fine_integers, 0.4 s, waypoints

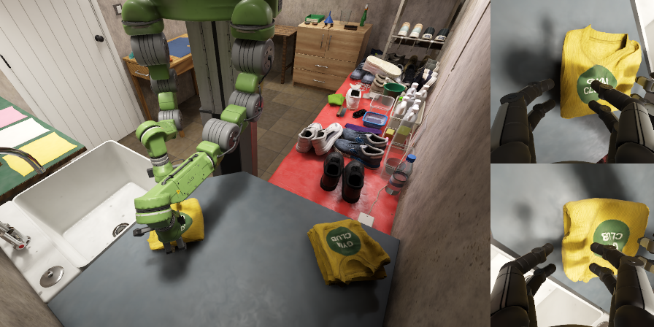R 422 -34 927, 21 15 -97, 80 54 26, 56, tips 19 -36 147, 18 36 147, -18 36 147, -18 -36 147. L 562 60 928, -23 -16 -96, -80 -54 27, 55, tips 18 36 146, 18 -36 146, -18 -36 147, -18 36 147. Base. Camera 863 424 1621, -68 -24 -69, -29 95 -5
42235,-3366,92712,14057,26515,3513,5577,1882,-3603,14689,1842,3573,14671,-1842,3569,14654,-1842,-3577,14654,56231,6036,92779,25498,-13575,-1857,5539,1843,3576,14648,1842,-3562,14634,-1842,-3562,14664,-1842,3575,14663,0,0,0

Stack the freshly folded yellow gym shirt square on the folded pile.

42570,-2911,88001,14257,26323,3498,5623,1883,-3521,14679,1842,3493,14673,-1842,3488,14656,-1842,-3496,14656,56089,5706,88096,25388,-13825,-1884,5613,1843,3483,14649,1842,-3481,14636,-1842,-3599,14668,-1842,3493,14665,-6,1,2
